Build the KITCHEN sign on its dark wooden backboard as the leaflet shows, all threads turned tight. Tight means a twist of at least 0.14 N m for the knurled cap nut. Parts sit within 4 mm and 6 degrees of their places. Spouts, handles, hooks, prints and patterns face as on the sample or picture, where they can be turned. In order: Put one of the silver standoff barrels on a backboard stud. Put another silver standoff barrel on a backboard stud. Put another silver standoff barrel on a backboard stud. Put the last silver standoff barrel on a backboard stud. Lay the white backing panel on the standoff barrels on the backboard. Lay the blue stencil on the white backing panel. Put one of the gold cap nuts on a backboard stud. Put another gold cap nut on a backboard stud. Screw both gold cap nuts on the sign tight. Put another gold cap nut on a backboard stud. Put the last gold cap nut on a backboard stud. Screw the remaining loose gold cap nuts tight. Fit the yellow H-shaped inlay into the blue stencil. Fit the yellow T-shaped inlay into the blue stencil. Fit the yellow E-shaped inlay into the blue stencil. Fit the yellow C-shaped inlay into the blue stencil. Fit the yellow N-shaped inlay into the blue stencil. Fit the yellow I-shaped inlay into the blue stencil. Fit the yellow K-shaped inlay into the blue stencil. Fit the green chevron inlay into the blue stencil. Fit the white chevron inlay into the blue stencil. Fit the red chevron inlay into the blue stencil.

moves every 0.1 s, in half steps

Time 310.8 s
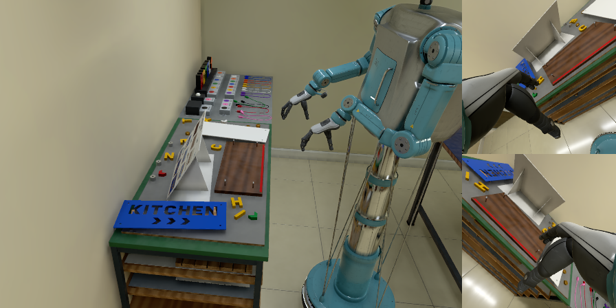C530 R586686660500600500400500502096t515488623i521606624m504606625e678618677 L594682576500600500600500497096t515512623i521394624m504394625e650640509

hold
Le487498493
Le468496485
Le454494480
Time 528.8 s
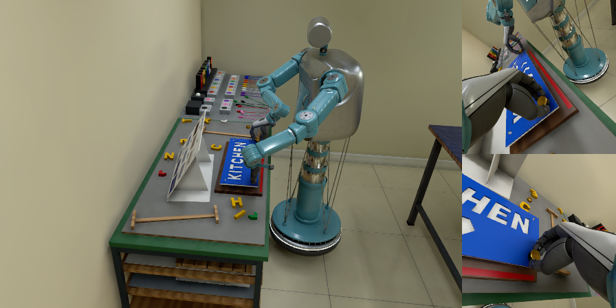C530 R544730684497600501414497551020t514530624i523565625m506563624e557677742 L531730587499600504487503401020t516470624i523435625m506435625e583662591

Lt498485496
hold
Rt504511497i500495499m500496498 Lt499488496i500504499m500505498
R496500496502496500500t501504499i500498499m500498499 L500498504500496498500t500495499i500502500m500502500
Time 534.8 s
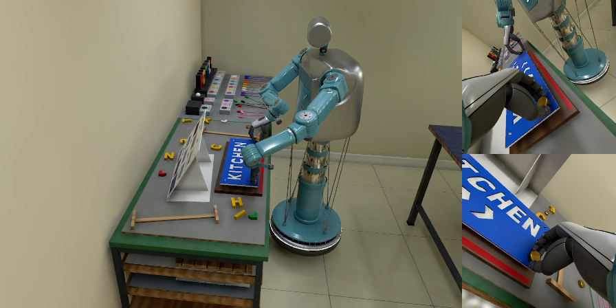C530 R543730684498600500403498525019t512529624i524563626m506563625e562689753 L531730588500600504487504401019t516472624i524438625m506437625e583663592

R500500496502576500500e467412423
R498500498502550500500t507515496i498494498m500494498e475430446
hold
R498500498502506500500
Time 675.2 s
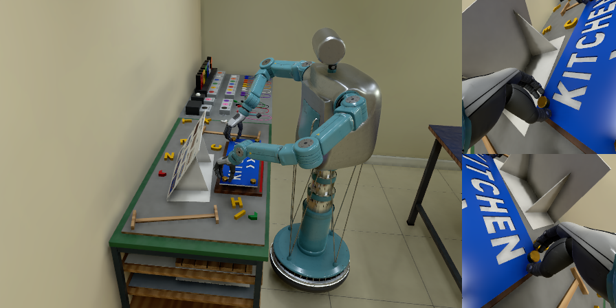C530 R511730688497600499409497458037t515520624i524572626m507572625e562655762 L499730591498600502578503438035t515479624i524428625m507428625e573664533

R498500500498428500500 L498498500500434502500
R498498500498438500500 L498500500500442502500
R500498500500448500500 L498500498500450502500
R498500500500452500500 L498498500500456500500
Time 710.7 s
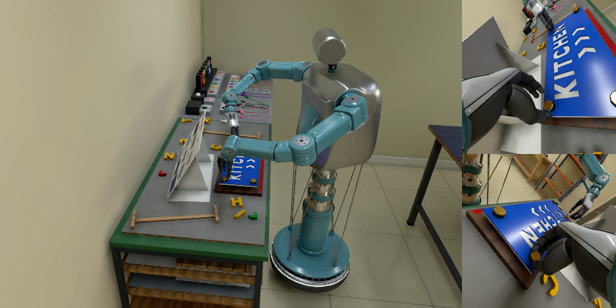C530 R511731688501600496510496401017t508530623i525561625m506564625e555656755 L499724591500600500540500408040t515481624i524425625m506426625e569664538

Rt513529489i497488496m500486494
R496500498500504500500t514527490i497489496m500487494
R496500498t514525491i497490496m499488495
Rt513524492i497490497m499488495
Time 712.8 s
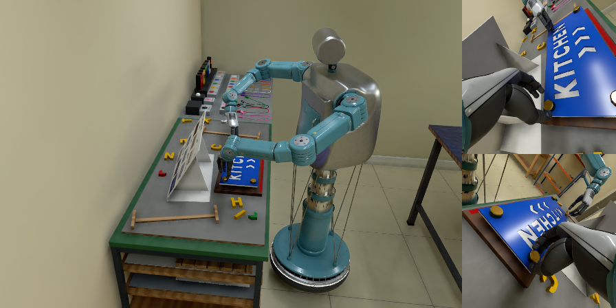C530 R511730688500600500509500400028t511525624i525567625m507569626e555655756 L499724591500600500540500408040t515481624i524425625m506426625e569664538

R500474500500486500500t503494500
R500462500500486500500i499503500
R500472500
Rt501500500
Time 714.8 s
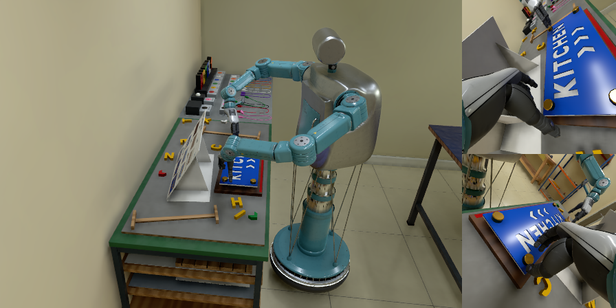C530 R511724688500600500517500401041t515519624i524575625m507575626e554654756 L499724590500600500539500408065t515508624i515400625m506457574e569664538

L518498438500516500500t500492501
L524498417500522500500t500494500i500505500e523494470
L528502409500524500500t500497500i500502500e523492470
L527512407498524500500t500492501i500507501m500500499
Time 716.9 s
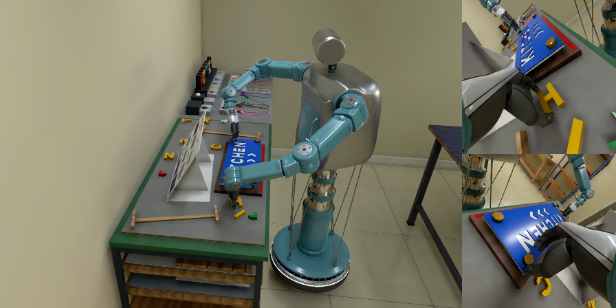C530 R511724688500600500517500401041t515519624i524575625m507575626e554654756 L507742563500600500512500401036t515489624i515418625m506456575e573671537

Lt501486499i501514499m500500497
Lt501484498i501515498m500500497
Lt501482498i502516498m500500497
Li502517498m500500497
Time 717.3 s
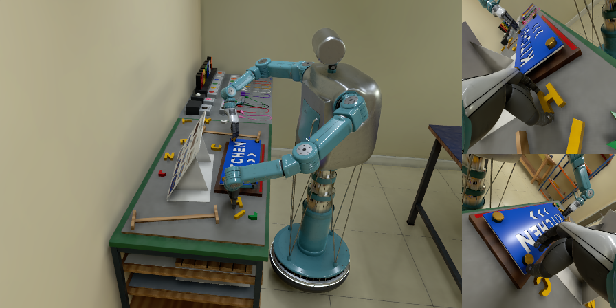C530 R511724688500600500517500401041t515519624i524575625m507575626e554654756 L507742563500600500512500401034t515487624i515420626m506456571e573671537

Lm500500497
R500484500 L500486504500496500500m500500497
R500454500e503476506 L501462512500490500500
R500426500e505466510 L500444524500482500500m500500497
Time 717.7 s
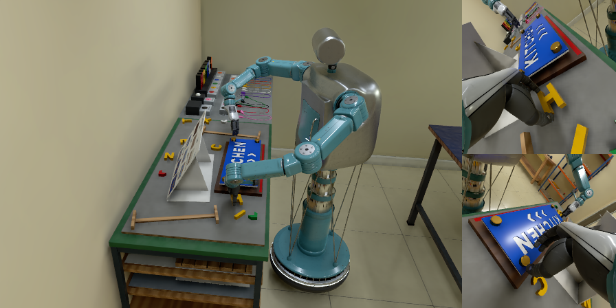C530 R511718688500600500517500401041t515519624i524575625m507575626e555652756 L507737564500600500517500401034t515488624i516420626m506456567e575670535

R500410500e505462510 L502442540500474500500
R502412500e507470509 L501444552500466500500m500500497e521468464
R500424500 L503446556500464500500
R500448500 L503446558502464500500
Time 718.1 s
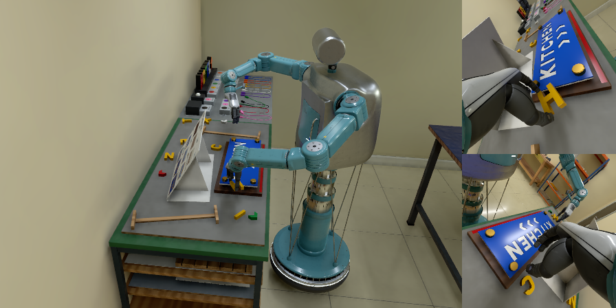C530 R511701688499600500517500401041t515519624i524575625m507575626e556645758 L508725575500600499539499408034t515488624i516420626m506456564e579663527

R500476500 L504448560502464500500m500499498
R500494500 L502448560502464500500
L502450560500462500500
L501450558500462500500
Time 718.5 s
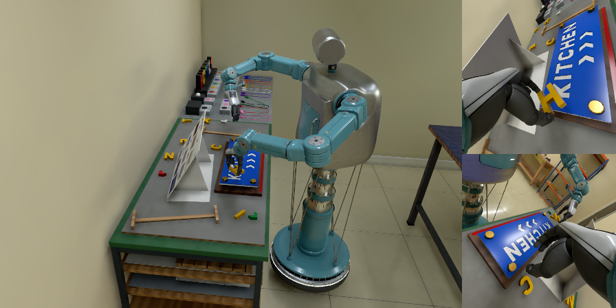C530 R511699688500600500517500401041t515519624i524575625m507575626e556644758 L508715587500600499562499422035t515488624i516420626m506455563e579657525

L503448558502464500500
L503448558502464500500e477470514
L501452558502464498500e472470521
L501456552502466498500
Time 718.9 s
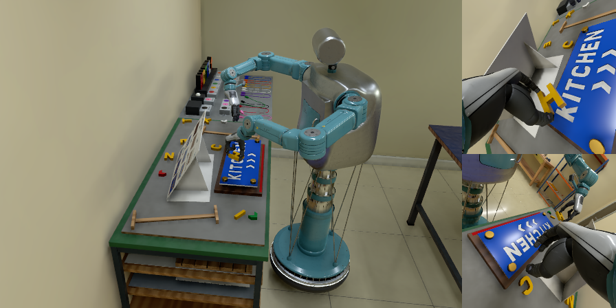C530 R511699688500600500517500401041t515519624i524575625m507575626e556644758 L509704600500600500580500440035t515488624i516420626m506455563e574651528

L502462544500472500500
L501472530500482500500
L499488514500490500500
hold
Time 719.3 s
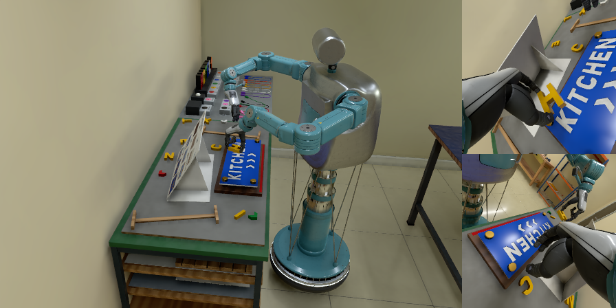C530 R511699688500600500517500401041t515519624i524575625m507575626e556644758 L509700605500600499586500450035t515488624i516420626m506455563e570649532

L500500500t503483498i501516498
hold
B500499500
B497492503
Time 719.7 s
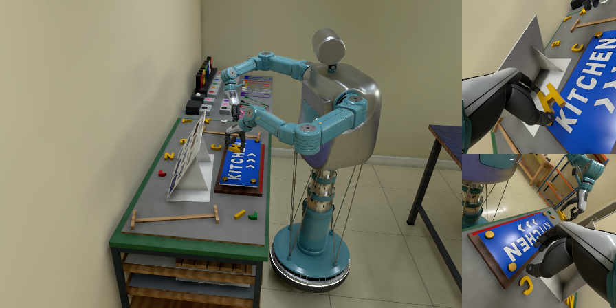C530 R511699688500600500517500401041t515519624i524575625m507575626e556644758 L509700605500600500586500450035t517488625i515420626m506455563e570649532

B493478509
B489464515
R501502508500500500500 Lt500483498 B486453519
B485447522
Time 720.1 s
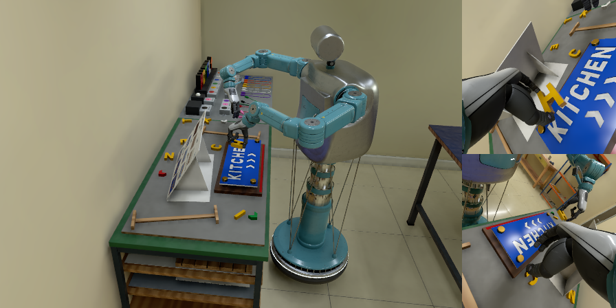C530 R511699698500600500521500402041t515519624i524575625m507575626e553644770 L512700614500600500588500453035t517488625i515420626m506455563e577649544

R500500500 B485447522
B486453519
B489463515
B493476510
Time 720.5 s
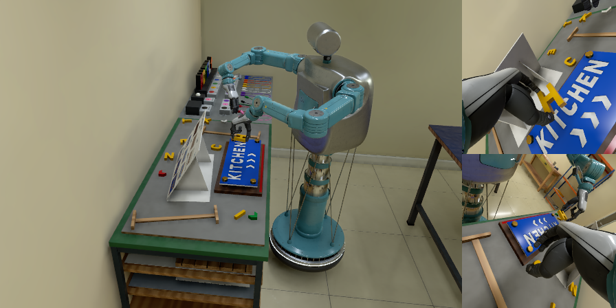C530 R510699714500600500527500404041t515519624i524575625m507575626e548644787 L516699631500600499591500459035t516488624i515420626m506455563e584649563

hold
hold
hold
hold
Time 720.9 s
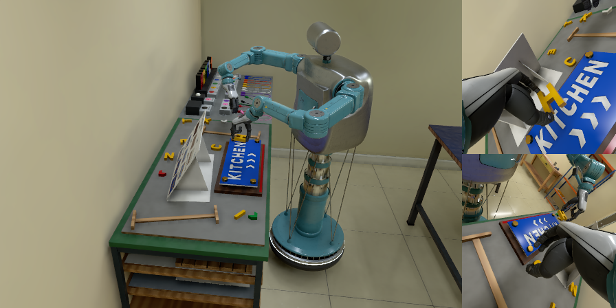C530 R510699713500600500527500404041t515519624i524575625m507575626e547644788 L516700630500600500591500459035t516488624i515420626m506455563e585649565

hold
hold
hold
hold
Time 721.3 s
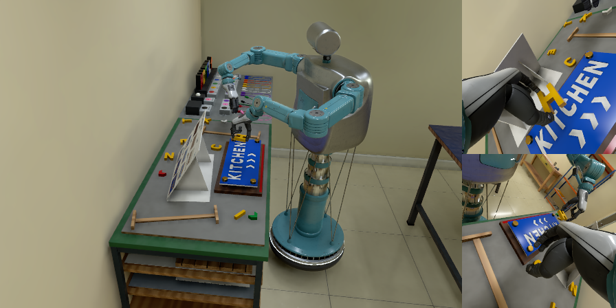C530 R510699714500600500527500404041t515519624i524575625m507575626e547644788 L516700630500600500591500459035t516488624i515420626m506455563e585649565

hold
R500502500 L500502500
R500512500e500532500 L500512500e500534500
R500528500e500568500 L500528500e498572500
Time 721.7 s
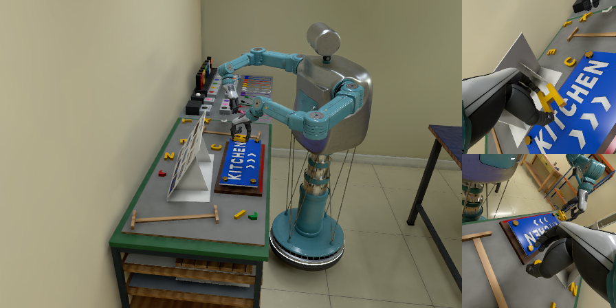C530 R510701714500600500528500404041t515519624i524575625m507575626e547646788 L516701631500600500591500459035t516488624i515420626m506455563e585651565

R498546500e498588500 L500546500500500498500e496596502
R498554500e498590498 L498554498e496600502
R500556500500500498500e498588498 L498558500e496596504
R500552500e498580498 L500552502e496588504
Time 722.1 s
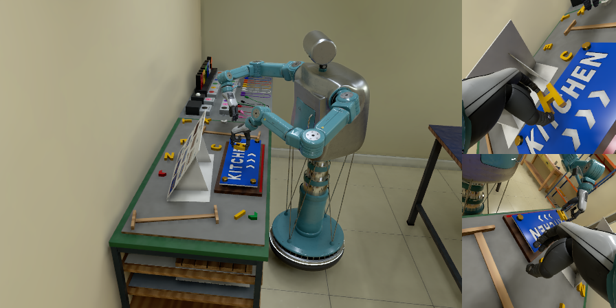C530 R510713714501600500527500404041t515519624i524575625m507575626e547665788 L516713631501600500591499459035t516488624i515420626m506455563e585671565

R500546500500500500500e498572498 L500544502e496578502
R500542500e498570500 L500540500e496576502
R502532500e498568498 L502532500e492574505
R502518500e498556498 L502518500e495560507
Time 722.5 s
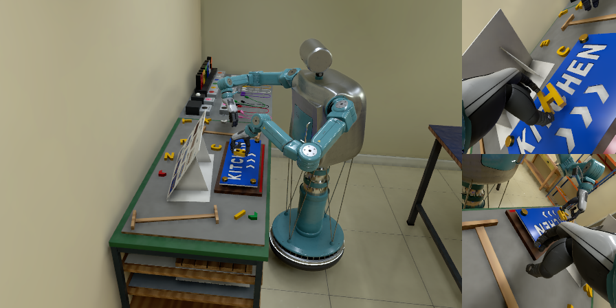C530 R510720714500600500527500404041t515519624i524575625m507575626e547680788 L516721631501600500591499459035t516488624i515420626m506455563e584688566

R500504500e500532496 Le497532506
hold
hold
L500502500500500500500
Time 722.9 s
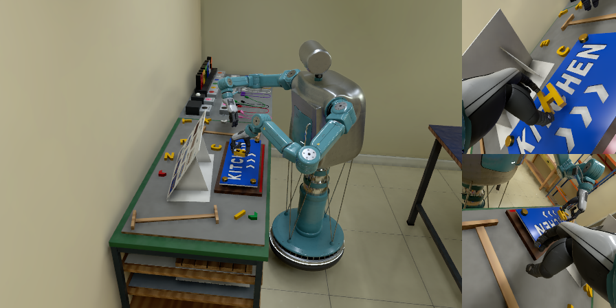C530 R510720714500600500527500404041t515519624i524575625m507575626e546684788 L516720631500600499591499459035t516488624i515420626m506455563e583692567

Lt499483498
L500502504500498500500
L500508520500488500500
L498514538500478500500
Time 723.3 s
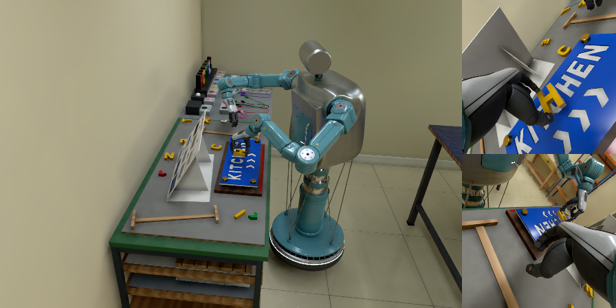C530 R510720714500600500527500404041t515519624i524575625m507575626e546684788 L516722633500600500593500464035t514487624i515420626m506455563e582693568

L495518553500470502500
L495520555500468502500
L496518549500472502500t502483498
L498514538500478500500
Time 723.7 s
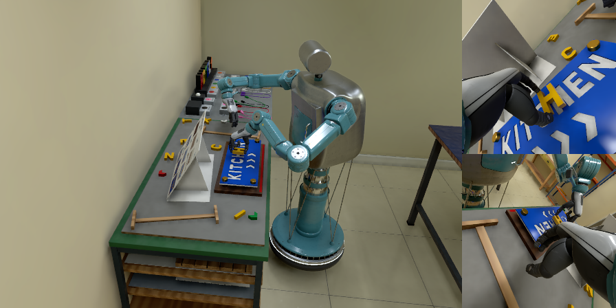C530 R510720714500600500527500404041t515519624i524575625m507575626e546684788 L515725644500600500599500484035t515487624i515420626m506455563e576697578

L500508522500488500500
hold
hold
hold
L498502500
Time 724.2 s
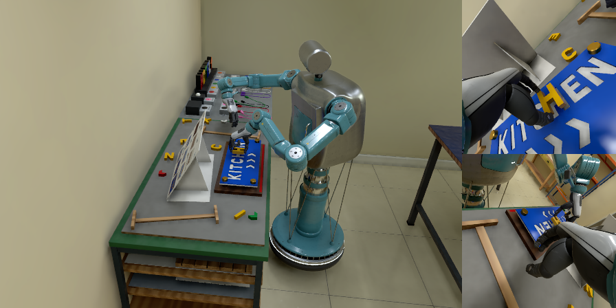C530 R510720714500600500527500404041t515519624i524575625m507575626e546684788 L515726646500600500599500488035t515487624i515420626m506455563e575698581

L498512500
L500520498500498500500
L500520498
L500514500
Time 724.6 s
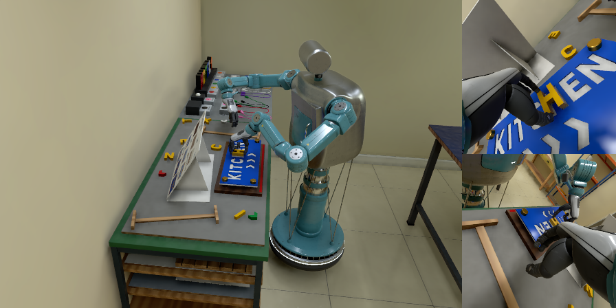C530 R510720714500600500527500404041t515519624i524575625m507575626e546684788 L515729645500600500599500488035t515487624i515420626m506455563e575700581

L500510500
L500506500
L500504500
L500504500
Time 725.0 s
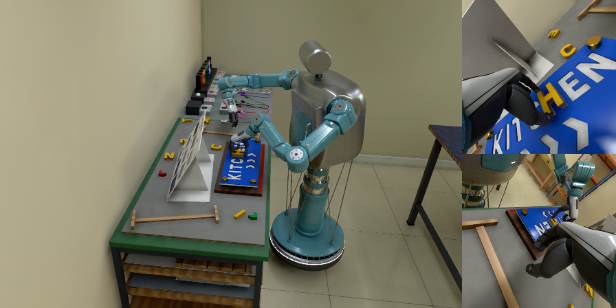C530 R510720714500600500527500404041t515519624i524575625m507575626e546684788 L515730646499600500599501489035t515487624i515420626m506455563e576700581

hold
R500500500
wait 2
L502502502
L504502500500502498500t503483498
L504502498
R500500500500500502500 L504502498
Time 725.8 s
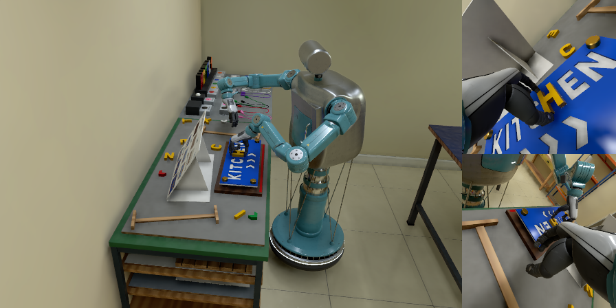C530 R510720714500600500527500404041t515519624i524575625m507575626e546684788 L515730645500600500599500488035t516487624i515420626m506455563e576700581

hold
L502502502
L498502502
hold
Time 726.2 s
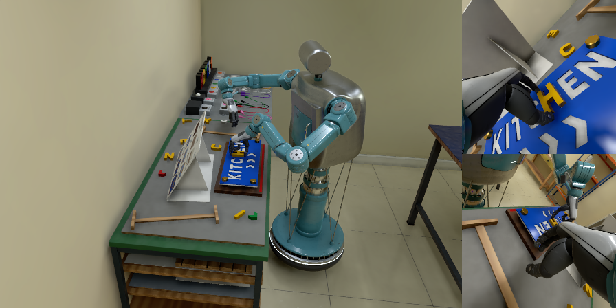C530 R510720714500600500528500404041t515519624i524575625m507575626e547684788 L516731645500600500599500488035t517487625i515419626m506455563e576700581

hold
hold
L500500500500498500500t500492499i500509499
L500502500t500499500i501500500
Lt500501500i500499500
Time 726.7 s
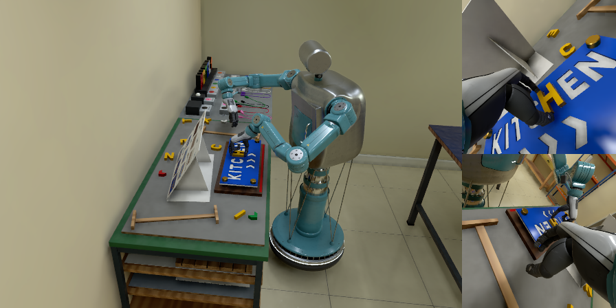C530 R510720714500600500527500404041t515519624i524575625m507575626e547684788 L515731645500600500599500488036t516488624i515418626m506455563e576700581

L500498500t500501500i500498500
L500496500t501502500i500498500
L498492500t500503500i500498500
L500484500t500505500i500496500m500501504
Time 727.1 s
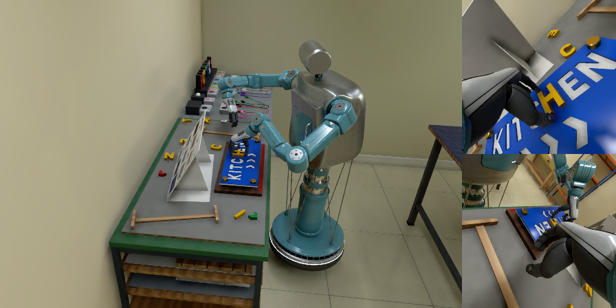C530 R510720714500600500527500404041t515519624i524575625m507575626e547684788 L515730645500600500599500488040t516491625i515416626m506455563e576700581

L500476500t499504500i500497500m500501506
L500482500t499502500m500500506
L500492500m500500506
Lm500500506
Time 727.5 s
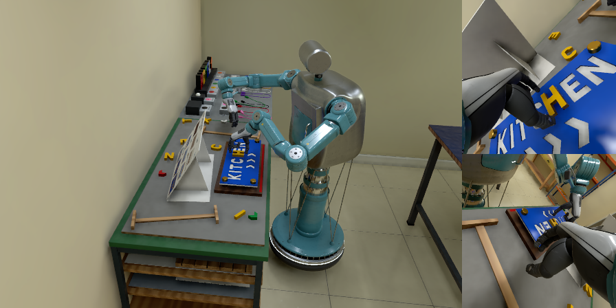C530 R510720714500600500527500404041t515519624i524575625m507575626e547684788 L515727646500600500599500488044t515494624i515413626m506456569e575699581

hold
hold
L498500500500478500500t500495500i500505500m500500501
L500500500500454500500t500489500i500510500
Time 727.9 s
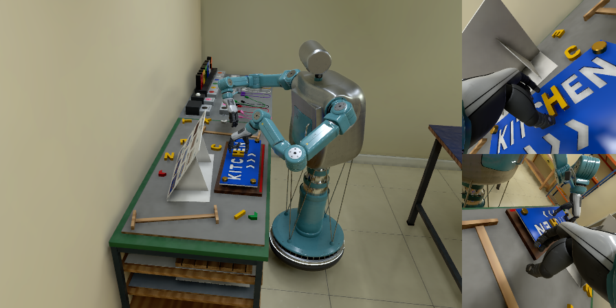C530 R510720714500600500527500404041t515519624i524575625m507575626e547684788 L515727645500600500600500499040t515491625i515416626m506456574e574699582

L500500502500444500500t500489500i500511500e479506538
L500500502500446502500t500490500i500511500
L500496504500456500500t500492500i500506500
L501496510500468500500t500498500i500505500e481490532
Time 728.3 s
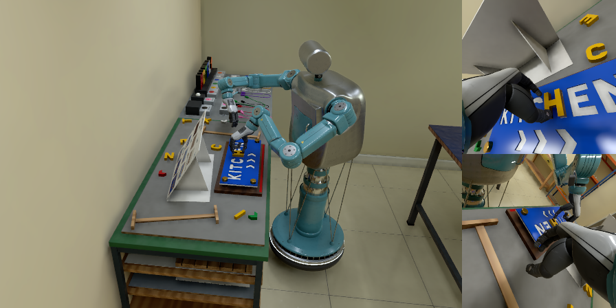C530 R510720714500600500528500404041t515519624i524575625m507575626e547684788 L515726646500600501594500534022t515479625i515428626m506456574e570700591

L501496512500474500500t500497500e478478522
L501498512498474500500i500505499e478474520
L501502512500474500500t500493498i500508498m500500498e478478522
L501506512500476500500t500499500i500499500m500500501e482480520
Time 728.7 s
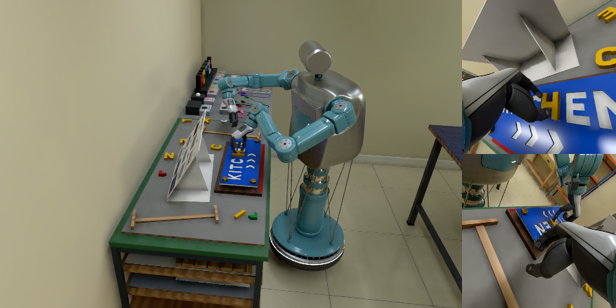C530 R510721714500600500528500404041t515519624i524575625m507575626e547684788 L516726649500600500586500551015t515475624i516434624m506456573e566696595

L501510508m500500501e489484511
L500512502500496500500e494488501
L502514500e498492496
L500512500e498492496
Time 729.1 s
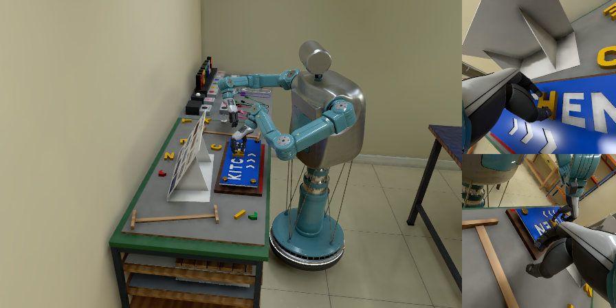C530 R510720714500600500528500404041t515519624i524575625m507575626e547684788 L516728649499600500584500554019t515477624i516429625m506456575e564693596

L500512500e498490496
L500516500500500498500e498492496
Li499500500
hold
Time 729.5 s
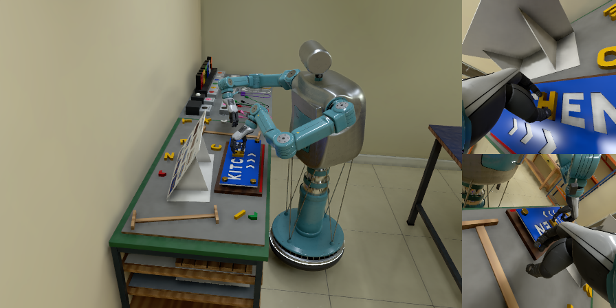C530 R510720714500600500527500404041t515519624i524575625m507575626e547684788 L516728650499600501584500554019t514477624i515430625m506456575e564691595

hold
Rt500499500i500501500m499499499
Rt500493502i498509502m499490495
Rt500482501i495520501m498478480
Rt501474500i495526499m499472461 Lt502500500
